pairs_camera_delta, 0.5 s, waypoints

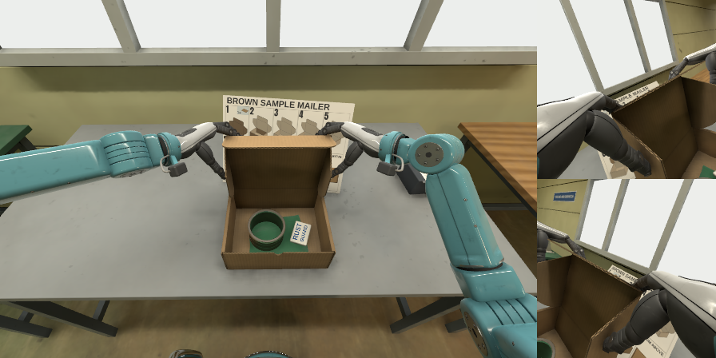R 139 -57 564, -55 41 73, -31 -91 28, 83, tips 14 -1 125, 21 97 126, 4 97 125. L -94 -56 562, 55 41 73, -29 91 -29, 89, tips 14 4 125, 21 -100 126, 4 -101 125. Base. Head 0 48. Camera 1467, 0 -67 -74

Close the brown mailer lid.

R: position x=-1 y=+40 z=-13 rotation rx=+4.8 ry=-0.5 rz=-1.7 grip=-8 thumb thumb_x=+1 thumb_y=+4 thumb_z=+1 index index_x=+0 index_y=-3 index_z=+1 middle middle_x=+0 middle_y=-1 middle_z=+0 | L: position x=+1 y=+40 z=-13 rotation rx=+5.2 ry=+0.4 rz=+1.3 grip=-4 thumb thumb_x=+1 thumb_y=-3 thumb_z=+1 index index_x=+0 index_y=+2 index_z=+1 middle middle_x=+0 middle_y=+1 middle_z=+0 | base forward=+0 left=+0 turn_left=+0.0
